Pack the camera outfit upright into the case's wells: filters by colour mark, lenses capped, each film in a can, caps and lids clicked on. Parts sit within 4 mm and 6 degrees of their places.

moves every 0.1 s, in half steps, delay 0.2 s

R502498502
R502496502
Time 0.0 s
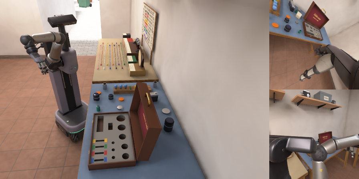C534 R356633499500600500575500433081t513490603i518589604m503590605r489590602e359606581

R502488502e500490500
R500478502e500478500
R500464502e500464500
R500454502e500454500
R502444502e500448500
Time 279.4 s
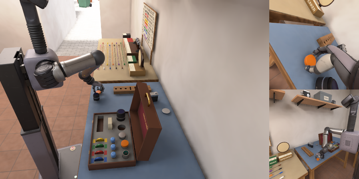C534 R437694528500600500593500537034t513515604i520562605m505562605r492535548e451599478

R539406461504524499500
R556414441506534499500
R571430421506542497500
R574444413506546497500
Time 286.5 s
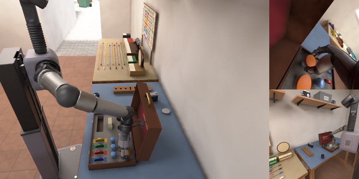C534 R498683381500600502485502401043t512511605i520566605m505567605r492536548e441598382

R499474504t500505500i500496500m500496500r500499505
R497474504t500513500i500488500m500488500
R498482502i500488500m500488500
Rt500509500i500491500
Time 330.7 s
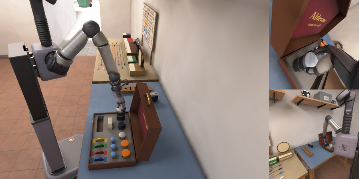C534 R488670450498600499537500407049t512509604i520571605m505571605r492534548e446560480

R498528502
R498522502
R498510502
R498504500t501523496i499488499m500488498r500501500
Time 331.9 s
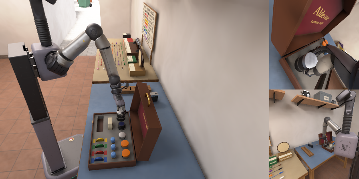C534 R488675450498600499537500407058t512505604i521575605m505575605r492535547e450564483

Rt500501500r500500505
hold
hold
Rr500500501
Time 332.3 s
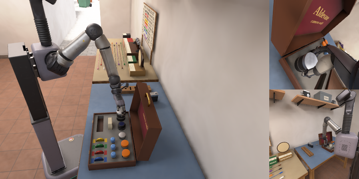C534 R488675450498600499537500407066t513499605i520578605m505578605r492533553e450564483

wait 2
R498490502
R498480502
R498470502
R497462506
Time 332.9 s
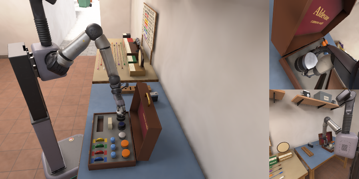C534 R488675450498600499537500407065t513500605i520578605m506578605r492534555e449564483

R496458530500502500500t500508501i500496501m500496500
R496456562502504502500t500502500i500498500m500498500
R501466597502504502500t500510500i500495500m500495499r500500499e477480509
R512478621502504502500t500498500i500501500m500501500r500500501
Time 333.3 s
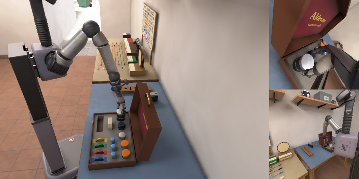C534 R488669451498600499537500407063t513502605i520577606m506577605r492534555e446559480

R530492627500504500500t500497500r500500501
R548500625500504500500
R573506606500504498500
R593508587500502498500e544560530
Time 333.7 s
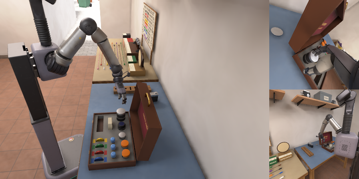C534 R490665470498600500534501406059t513504605i520576606m506576605r492534555e443557482

R611510561499500496500
R622512538497496494500
R627510513
R629508487499494494500
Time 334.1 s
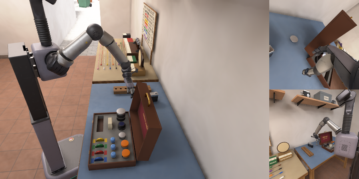C534 R505666486498600499533500405061t513503605i520577606m506577605r492534556e450567488

R619504455501492496500
R602508429502492498500
R570534414
R538564414502496500500e525560463
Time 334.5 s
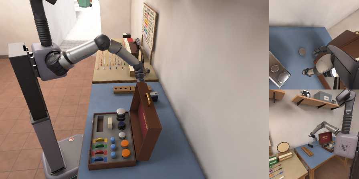C534 R527668486500600498535498406062t513503605i520577606m506577605r492534556e460581486

R511584433502498500500e519558478
R500580456
R495554477500502498500
hold
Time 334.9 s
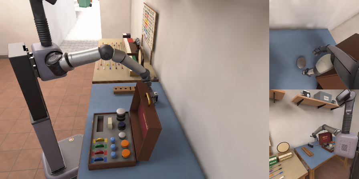C534 R536677472499600500538500407062t513503605i520577606m506577605r492534556e465592479

R496506497
hold
hold
hold
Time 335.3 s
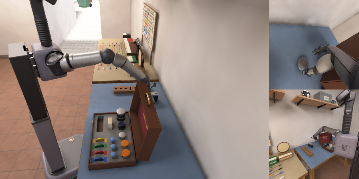C534 R536685469500600500537500407062t513503605i520577606m506577605r492534556e466597479

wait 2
R498516502t500499500i500502500m500499500
R496536501t500504500i500499500m500497500r500500499
R496554501t500501500m500498500r499500500
R498554502t500502500m500495500
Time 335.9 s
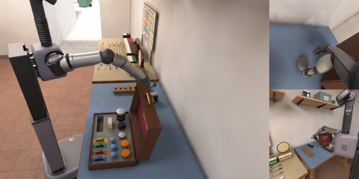C534 R536685469500600500537500407062t513502605i520577606m506577605r492534556e466597479

R498544502t500502500i500498500m500495500
R498530502m500495500
Rt500502500i500498500m500495500r501500500
R498504500t500502500i500498500m500495500
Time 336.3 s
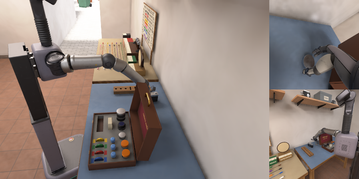C534 R536695469500600500537500407056t513505605i520576606m505572605r491534556e467605479

Rt500502500i500498500m500495500
Rt500502500i500498500m500495500
Rt500502500i500498500m500495500
Rt500502500i500497500m500497500
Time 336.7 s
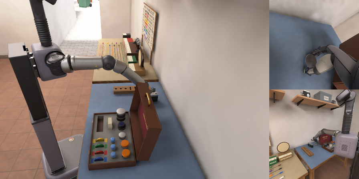C534 R536697469500600500537500407050t513507605i519573606m505566605r492534556e467607480

Rt500498500m500500499
Ri500497500
Ri500497500
Rt500498499
Ri500496500m500501501
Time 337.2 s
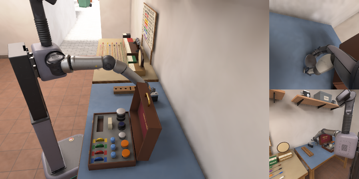C534 R536697469500600500537500407049t513506605i519570606m506565605r492534556e467607480

Rt500499500
Ri500496499
Ri500495499
Ri500495500
